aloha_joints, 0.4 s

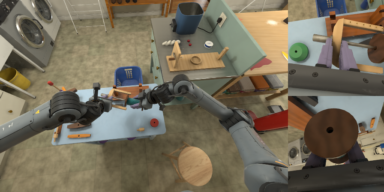R joints 39 35 -45 112 -66 -21 70, 465 -16 978, 24 66 -71, -91 41 7, 43. L joints 77 44 -85 123 -67 -43 -51, 509 119 1012, 61 -18 -77, -42 -90 -12, 19. Torso joints 693. Base. Camera 220 -14 1565, 42 -10 -90, -22 -97 0
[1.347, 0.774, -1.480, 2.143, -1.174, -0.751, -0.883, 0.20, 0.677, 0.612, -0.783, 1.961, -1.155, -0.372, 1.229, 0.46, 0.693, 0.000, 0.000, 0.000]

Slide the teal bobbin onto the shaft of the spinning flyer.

[1.346, 0.776, -1.480, 2.144, -1.172, -0.751, -0.884, 0.00, 0.755, 0.477, -0.834, 1.846, -1.161, -0.428, 1.237, 0.35, 0.693, 0.000, 0.000, 0.000]
